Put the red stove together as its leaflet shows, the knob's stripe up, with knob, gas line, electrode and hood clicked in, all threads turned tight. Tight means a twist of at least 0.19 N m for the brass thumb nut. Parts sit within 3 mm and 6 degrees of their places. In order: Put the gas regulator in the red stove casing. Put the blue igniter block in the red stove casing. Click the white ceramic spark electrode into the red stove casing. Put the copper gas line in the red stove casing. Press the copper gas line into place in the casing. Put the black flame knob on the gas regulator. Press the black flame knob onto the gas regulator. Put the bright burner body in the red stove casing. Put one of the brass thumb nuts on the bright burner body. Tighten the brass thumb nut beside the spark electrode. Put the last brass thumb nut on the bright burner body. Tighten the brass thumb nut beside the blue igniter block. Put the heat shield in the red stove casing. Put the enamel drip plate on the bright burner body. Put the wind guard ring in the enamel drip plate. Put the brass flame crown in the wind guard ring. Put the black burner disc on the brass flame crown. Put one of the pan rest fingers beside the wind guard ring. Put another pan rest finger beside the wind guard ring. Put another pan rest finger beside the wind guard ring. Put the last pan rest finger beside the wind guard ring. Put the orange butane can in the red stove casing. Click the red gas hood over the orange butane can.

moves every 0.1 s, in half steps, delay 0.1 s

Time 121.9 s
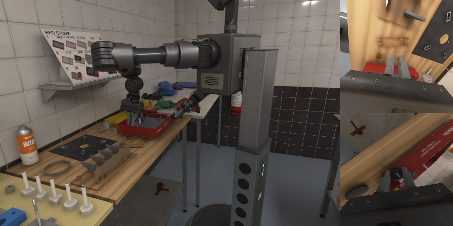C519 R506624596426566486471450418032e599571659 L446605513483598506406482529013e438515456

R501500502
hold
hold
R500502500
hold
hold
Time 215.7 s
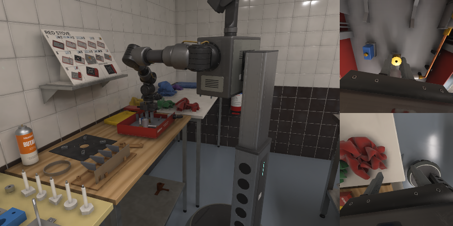C519 R568605660492598515593513466076e621512677 L463626584500600500579500438024e452518537

L501500502500628500500e498500501
L501500502500630500500
L500500500500618500500
L500500500500580500500
L500500500500534500500
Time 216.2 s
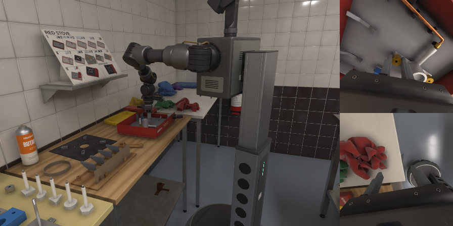C519 R568605660492598515593513466076e621512677 L463626584500600500493500400024e453516539

hold
hold
hold
L500500500500452500508
L500500500500404500500
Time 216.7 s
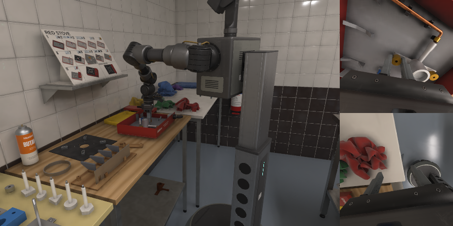C519 R568605660492598515593513466076e621512677 L463626584500600500498500400029e453516539

L500500500500374500500
L500500500500372500500
L500500500500374500500
L500500500500374500500
L500500500500374500500
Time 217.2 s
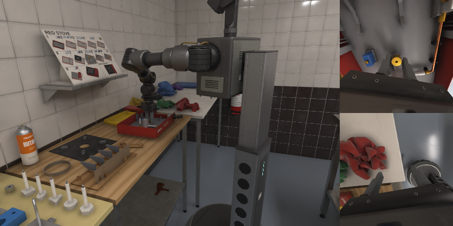C519 R568605660492598515593513466076e621512677 L463626585500600500587500451032e450524534

L501502498500372500500
L499500498500372500500
L499500498500372500500
L500500500500372500500
L500500500500372500500e500524494
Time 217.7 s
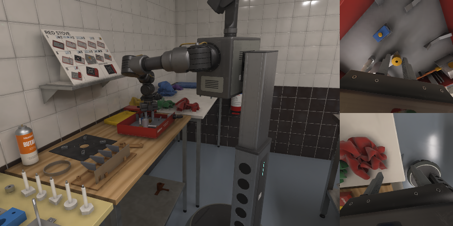C519 R568605660492598515593513466076e621512677 L463626584500600500584500554032e449532531

L500500500500372500500e502508499
L500500500498374501500e503498503
L500500500500372500500e502498506
L500500500500372500500e501502502
L500500500501374502500e501498502
